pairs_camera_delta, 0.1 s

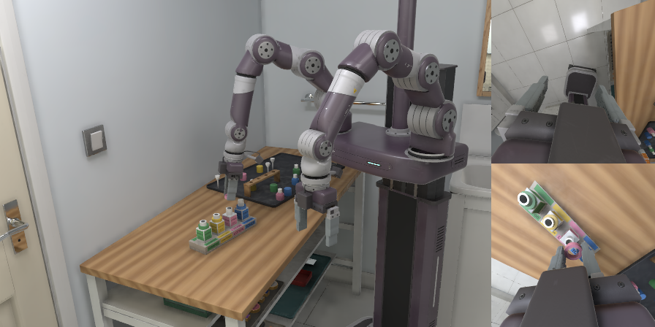R -54 106 1562, -11 95 28, -26 -30 92, 33. L 173 169 1120, 5 94 32, -58 -23 78, 94. Base. Camera 742, -5 -94 -32

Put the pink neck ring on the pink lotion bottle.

R: position x=-1 y=+10 z=-7 rotation rx=+0.0 ry=-1.4 rz=-0.5 grip=-6 | L: position x=+0 y=+0 z=+0 | base forward=+0 left=+0 turn_left=+0.0
